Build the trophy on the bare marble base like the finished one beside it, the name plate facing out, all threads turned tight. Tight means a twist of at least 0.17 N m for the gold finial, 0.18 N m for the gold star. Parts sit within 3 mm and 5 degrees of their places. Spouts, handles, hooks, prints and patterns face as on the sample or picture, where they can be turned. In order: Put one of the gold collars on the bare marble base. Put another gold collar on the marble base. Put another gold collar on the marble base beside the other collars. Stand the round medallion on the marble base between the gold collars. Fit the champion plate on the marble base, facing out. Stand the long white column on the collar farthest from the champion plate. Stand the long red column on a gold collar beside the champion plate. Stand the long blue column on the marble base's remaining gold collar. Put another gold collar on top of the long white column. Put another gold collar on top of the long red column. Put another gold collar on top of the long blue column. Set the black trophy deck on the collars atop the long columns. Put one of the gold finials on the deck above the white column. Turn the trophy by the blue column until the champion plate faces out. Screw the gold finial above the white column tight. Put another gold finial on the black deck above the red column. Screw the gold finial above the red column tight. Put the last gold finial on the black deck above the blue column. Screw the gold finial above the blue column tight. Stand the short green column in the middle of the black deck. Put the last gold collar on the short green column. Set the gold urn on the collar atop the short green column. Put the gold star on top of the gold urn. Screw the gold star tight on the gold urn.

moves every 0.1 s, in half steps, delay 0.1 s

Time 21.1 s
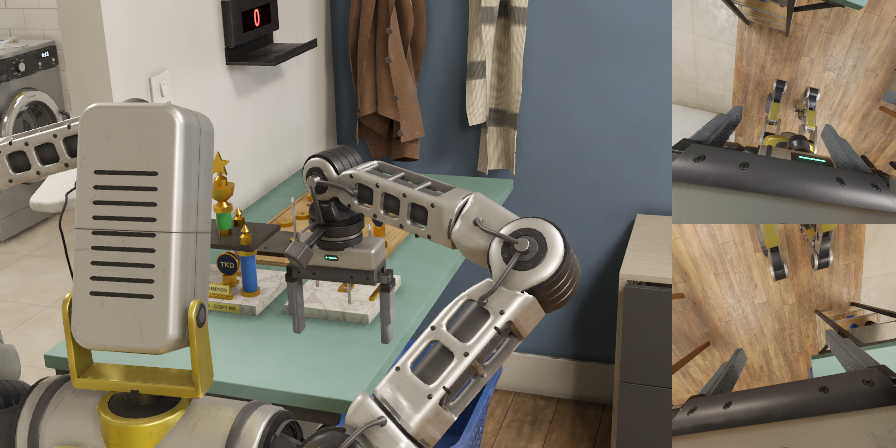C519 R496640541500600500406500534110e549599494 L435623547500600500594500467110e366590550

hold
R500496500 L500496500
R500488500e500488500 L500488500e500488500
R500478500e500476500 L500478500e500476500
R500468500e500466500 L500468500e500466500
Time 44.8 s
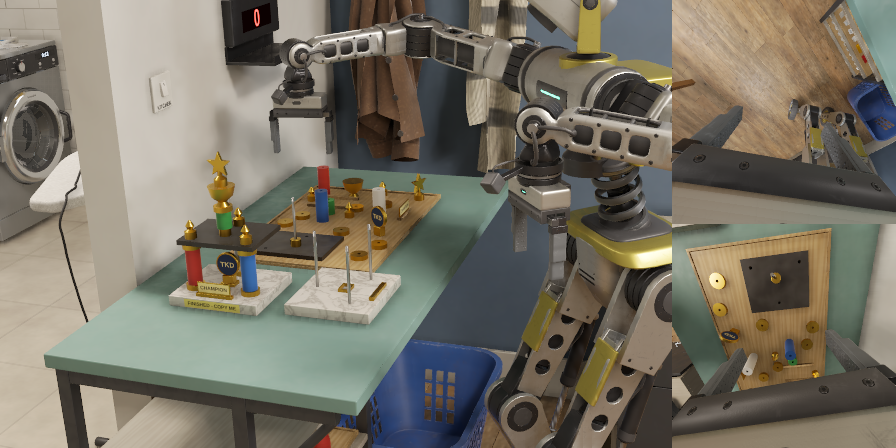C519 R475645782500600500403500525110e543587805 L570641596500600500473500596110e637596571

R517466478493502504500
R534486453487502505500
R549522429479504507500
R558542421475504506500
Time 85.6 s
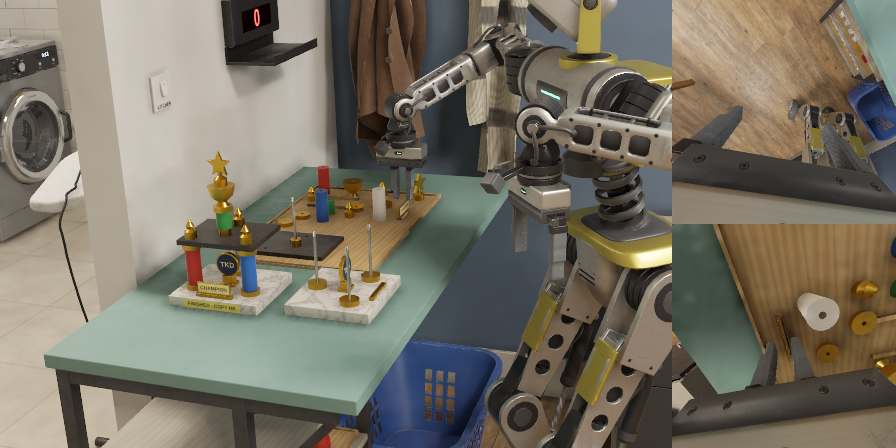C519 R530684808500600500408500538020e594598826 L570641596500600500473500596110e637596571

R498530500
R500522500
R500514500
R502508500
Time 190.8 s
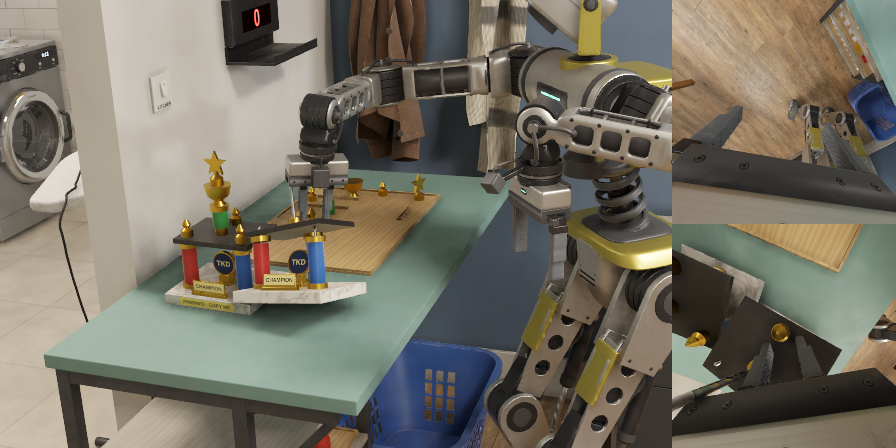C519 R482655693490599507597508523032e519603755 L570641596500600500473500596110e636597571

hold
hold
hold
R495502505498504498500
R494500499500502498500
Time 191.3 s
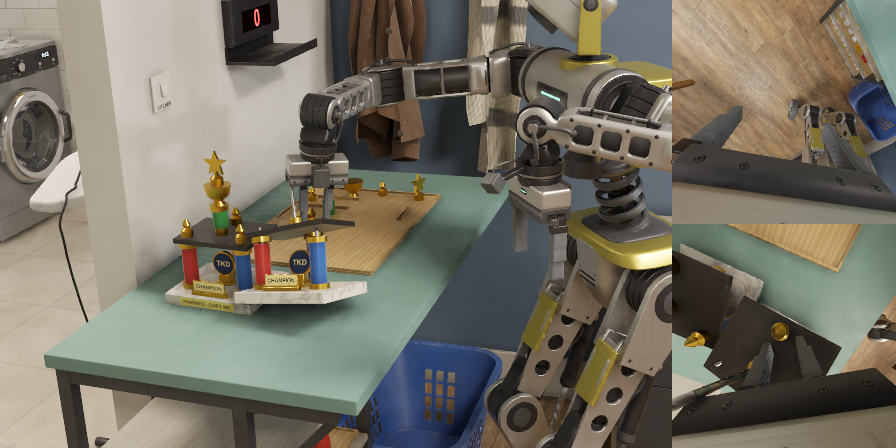C519 R483655693490599506597508523032e519603755 L570641596500600500473500596110e636597571

R495500497
R497500497495504497500
R496498493493506497500
R495498489491508498500
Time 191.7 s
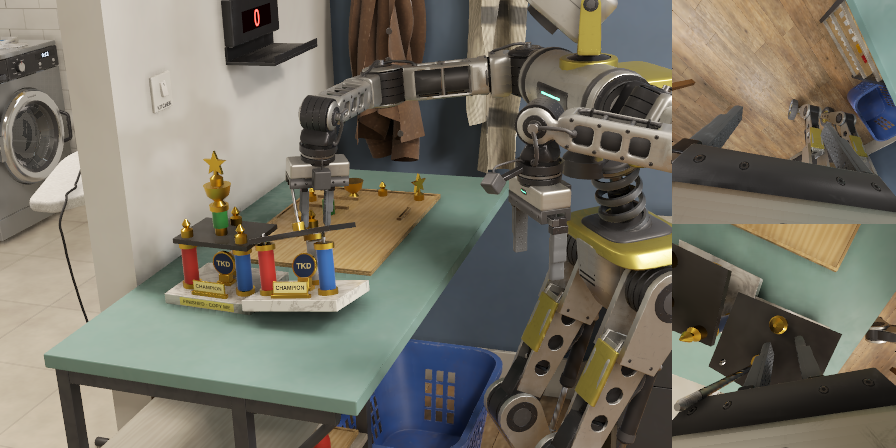C519 R483655692492599508597506524031e519603752 L570641596500600500473500596110e636597571

R497500488493508497500
R498500490493508497500
R496498491493508497500
R497498488493506497500
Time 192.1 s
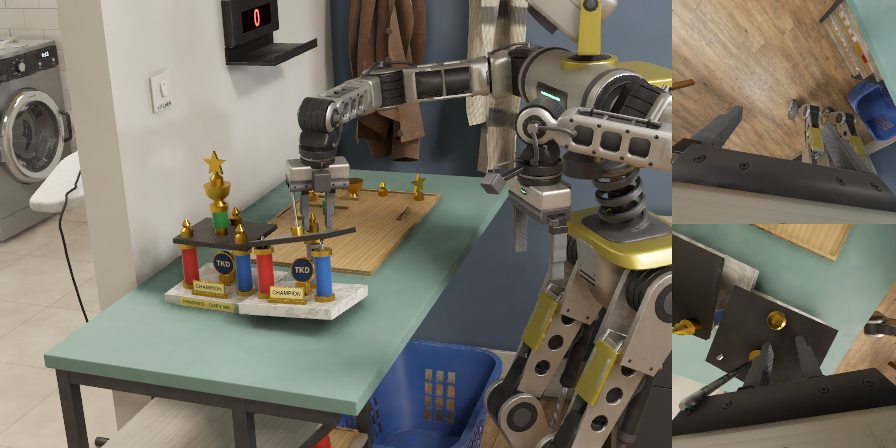C519 R484655688494600506597505522032e519603749 L570641596500600500473500596110e636597571

R497500486493506495500
R497500488493508497500
R498500490493508497500
R497500495
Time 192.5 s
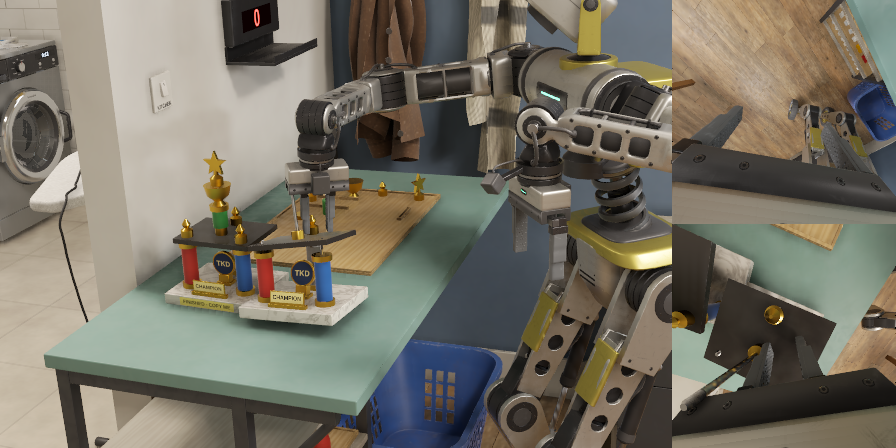C519 R484656684496600505598503520032e519604746 L570641596500600500473500596110e636597571

R496500499
R494498501496504499500
hold
R494498508
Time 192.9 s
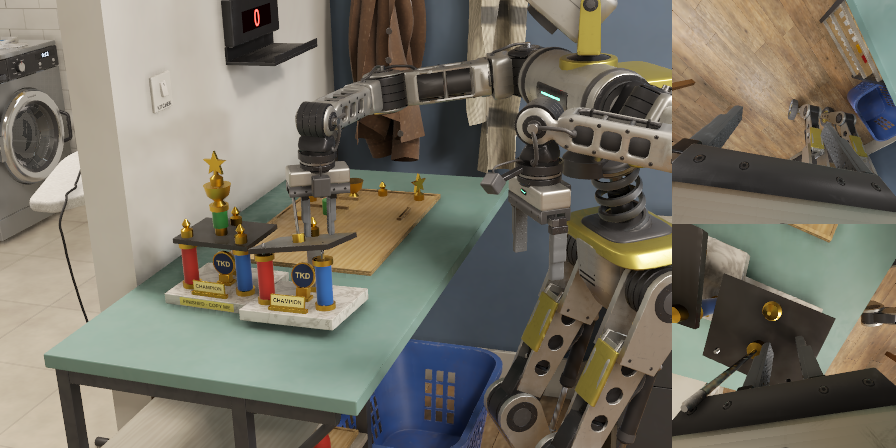C519 R485656681497600503598502520032e519604744 L570641596500600500473500596110e636597571

hold
hold
R493500506498506498500
R494502499
R493504495496506499500
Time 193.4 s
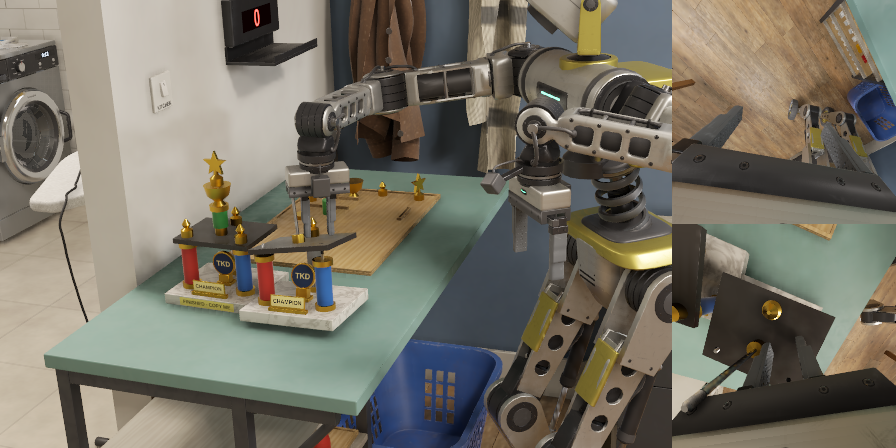C519 R485656681498600503598502519032e519604744 L570641596500600500473500596110e636597571

R493502495495506497500
R493502495
R492504494
R492504492496506499500
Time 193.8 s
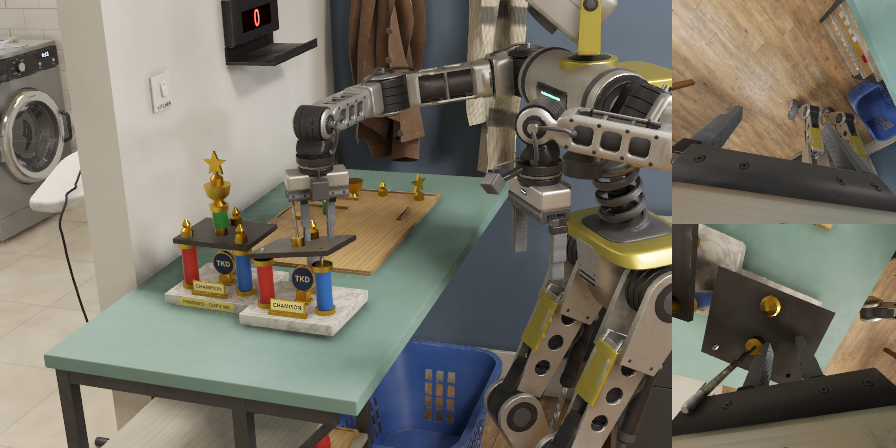C519 R485657678499600502598501519032e520605741 L570641596500600500473500596110e636597571

R492504492
R491504490
R493504487496504499500
R494504483
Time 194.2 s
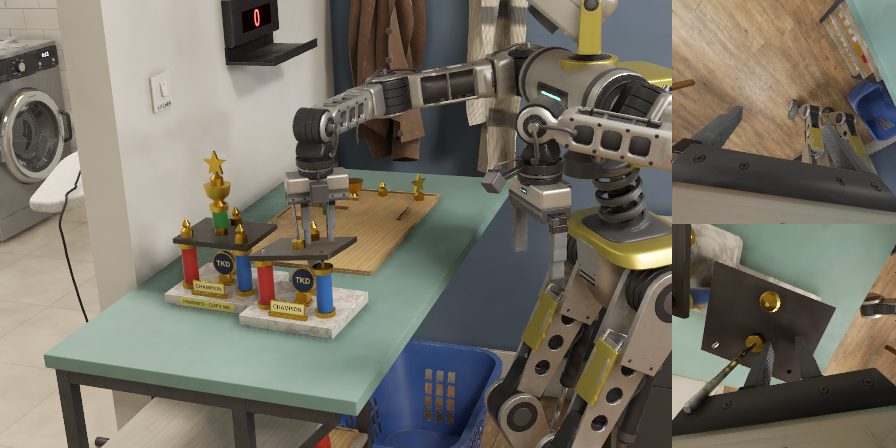C519 R485658675499600502599500516031e520605738 L570640596500600500473500596110e636597571

R498504484
R505502485
R509500484
R512500483
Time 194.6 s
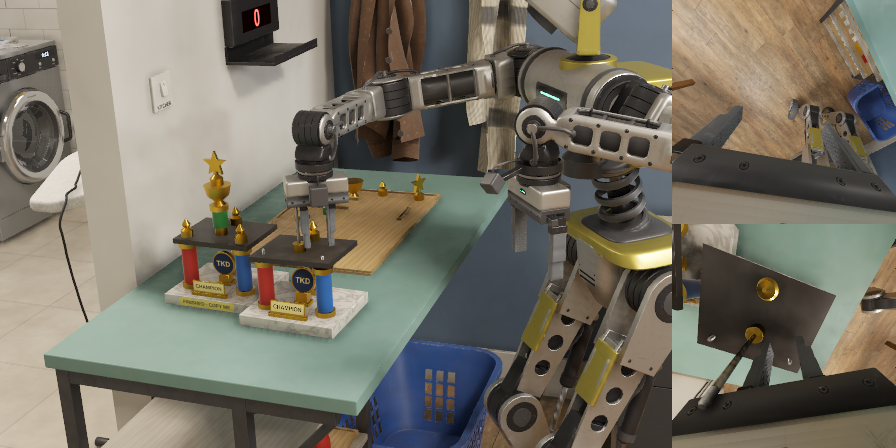C519 R485658672500600500599500516032e521605735 L570641596500600500473500596110e636597571

R513500485
R508500490
hold
hold
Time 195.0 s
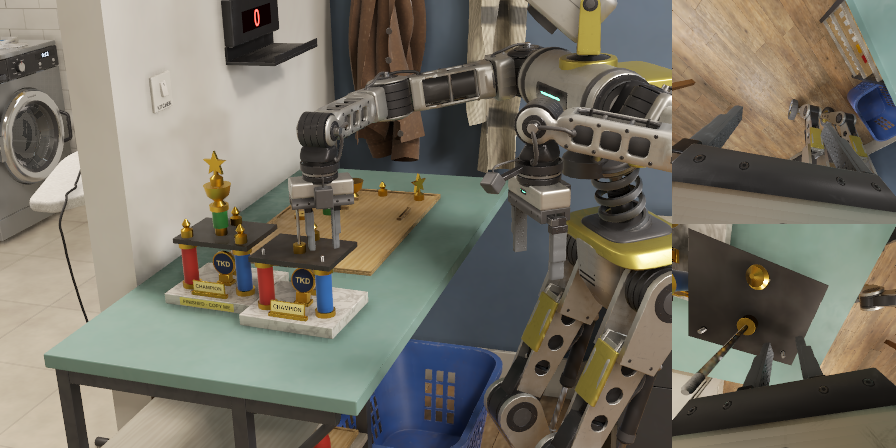C519 R487658669500600500599500515032e521605733 L570641596500600500473500596110e636597571

hold
R517492494504492499500
R532484488508484500500
R539484489515476503500
R538490495520472506500
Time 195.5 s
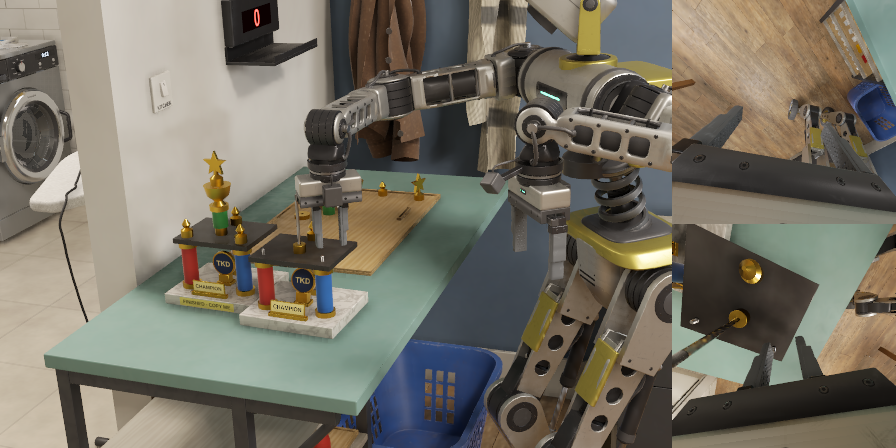C519 R492656668499600504597500523032e521604732 L570641596500600500473500596110e636597571

R533496499520472508500
R527500502520472508500
R523504503521472510500
R521506503521472512500
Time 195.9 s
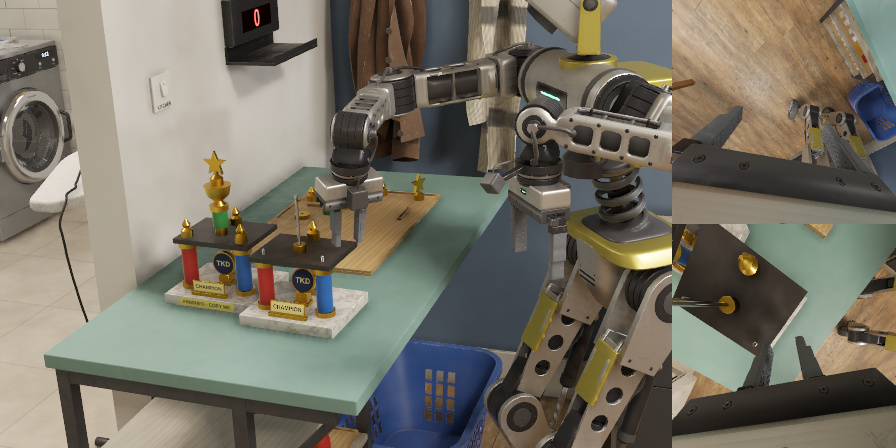C519 R498656668491598518590500544032e522602728 L570641596500600500473500596110e636597571

R519508504521474512500
R515508503519472512500
R513510501517472512500
R510512500518472514500
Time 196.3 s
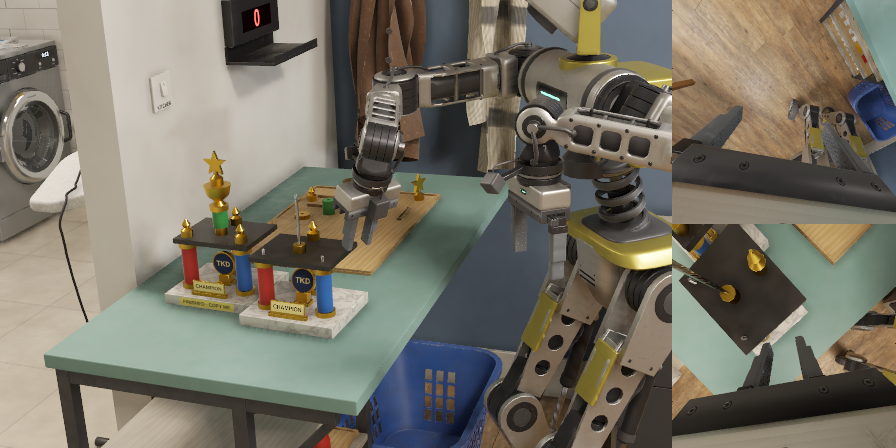C519 R502657668477593529579500562032e524601724 L570641596500600500473500596110e636597571

R508516498518472514500
R505516497516472515513
R503520495514472517500
R501522496512472518500
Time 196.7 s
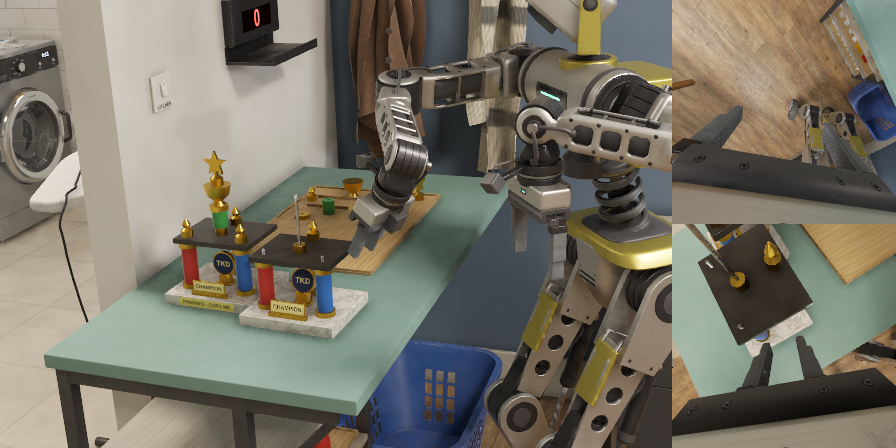C519 R504661668460585534564500577045e525601720 L570641596500600500473500596110e636597571

R498526492512472518500
R492528492510472518500
R490530492510470518500
R490534490508470519500
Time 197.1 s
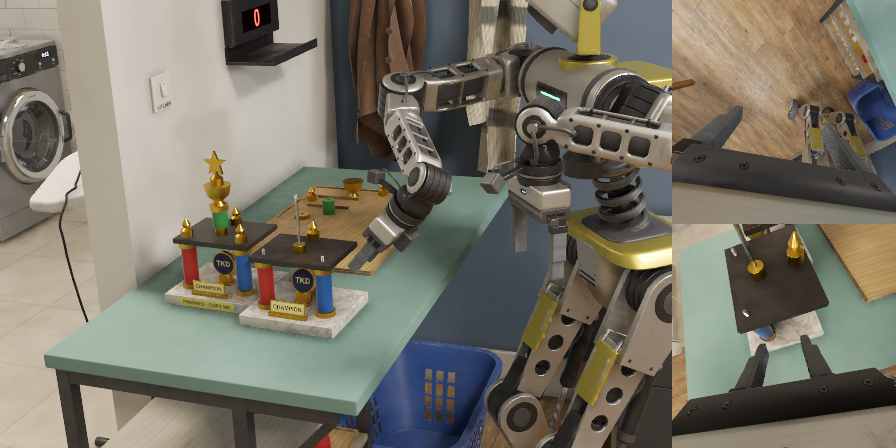C519 R503666666442575530546500589045e527602718 L570641596500600500473500596110e636597571

R487536489506470519500
R483538489506472519500
R479538490506472519500
R475540491504472519500
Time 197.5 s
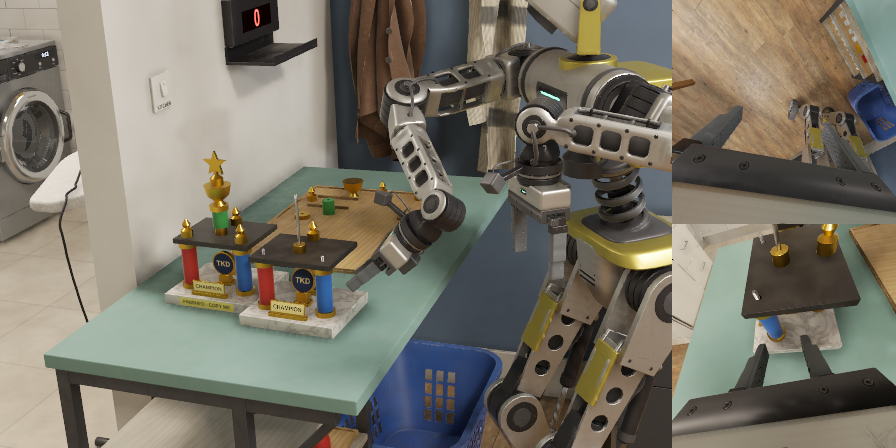C519 R499675664426564520525500597045e528605716 L570641596500600500473500596110e636597571

R470538495502476518500
R467532497502482516500
R469520501502488510500
R476508501
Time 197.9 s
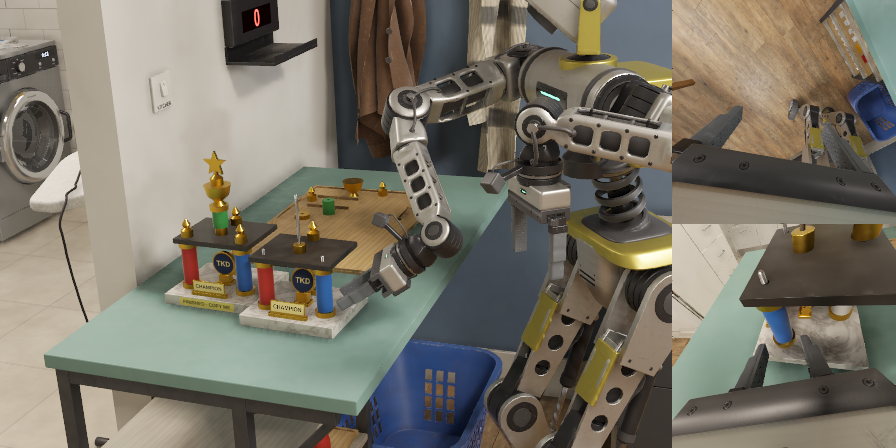C519 R493682663416554508509499600045e528610716 L570641596500600500473500596110e636597571

R484502502
hold
hold
hold
R490500502498500500500
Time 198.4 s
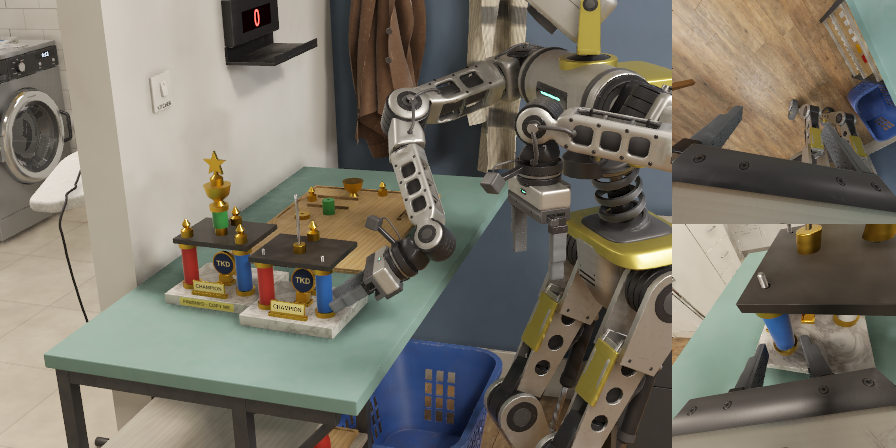C519 R490683663416553507508499600045e528610716 L570641596500600500473500596110e636597571

R480500503
R474500504
R476500503
R480500503
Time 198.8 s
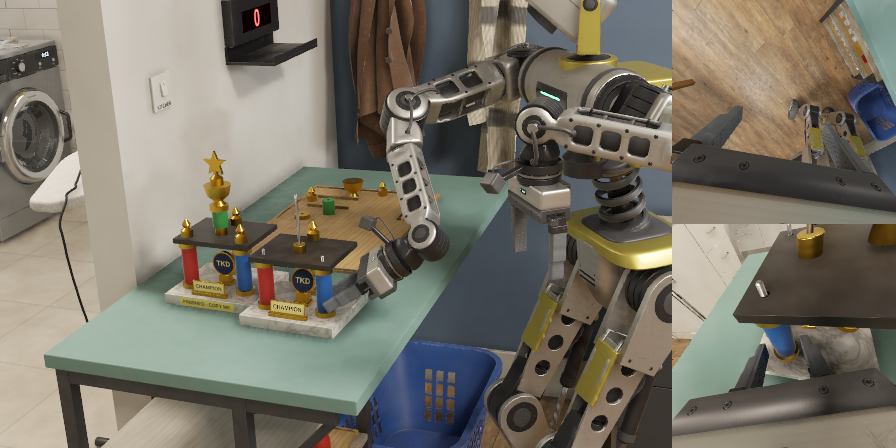C519 R487683664416553507508500600045e528610717 L570641596500600500473500596110e636597571

R484500502
hold
hold
hold
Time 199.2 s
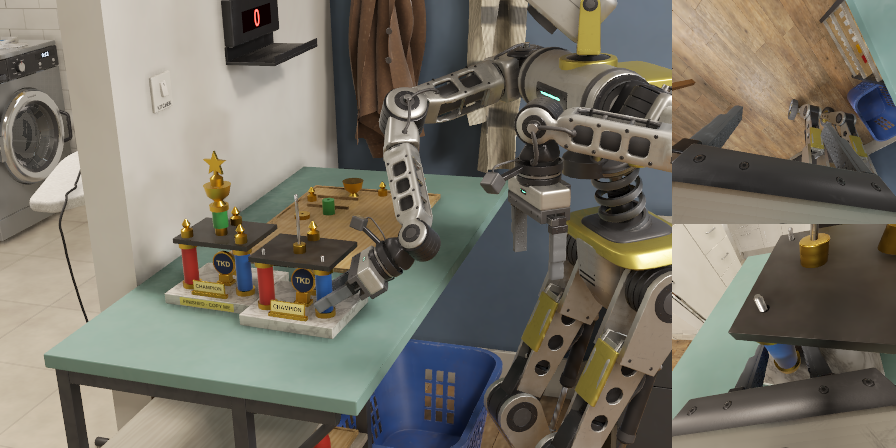C519 R483683664416553507508500600045e527610718 L570641596500600500473500596110e636597571

R500500500500500500460
R500500500500500500460
R500500500500500500468
hold
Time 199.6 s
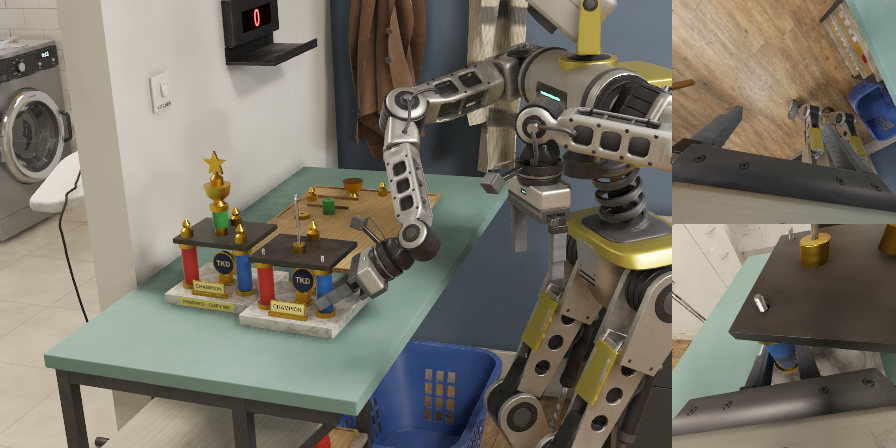C519 R483683664416553507508500600028e527610718 L570641596500600500473500596110e636597571

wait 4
R508500488500498500500
R517500476500496500500
R526500463500494500500
R538500450500490500500
R544500449500488500500e518500471
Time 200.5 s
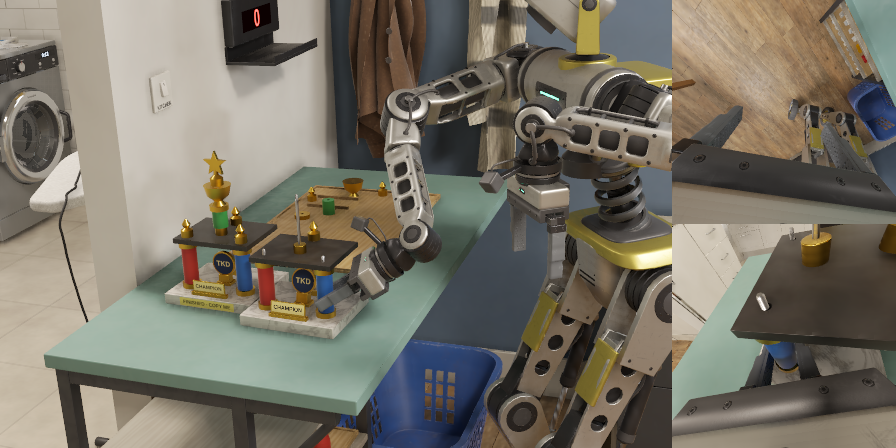C519 R484683662415553507508500600029e528611716 L569640596500600500473500596110e636597571

R543500455500488500500e518498471
R544500457500488500500
R544500459500488500500
R549500462500488498500
